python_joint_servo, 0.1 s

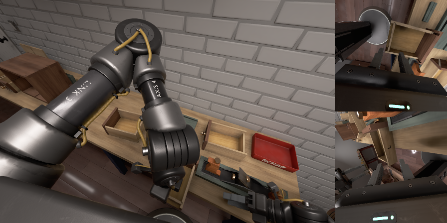R joints 44 73 -102 136 -7 -8 126, 265 -188 988, 16 80 -57, -11 -56 -82, 45. L joints 103 -12 -106 144 -69 -8 140, 239 45 1064, 0 0 -100, 98 -22 0, 40. Torso joints 881. Base. Camera 127 16 1576, 66 14 -74, 21 -98 0
right.servo_j([0.767, 1.281, -1.774, 2.381, -0.130, -0.133, 2.193])
right.gripper.move(0.045)
left.servo_j([1.792, -0.212, -1.857, 2.512, -1.199, -0.132, 2.449])
left.gripper.move(0.040)
torso.move(0.881)
base.move(0.000, 0.000, 0.000)

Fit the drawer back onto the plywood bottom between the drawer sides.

finish()
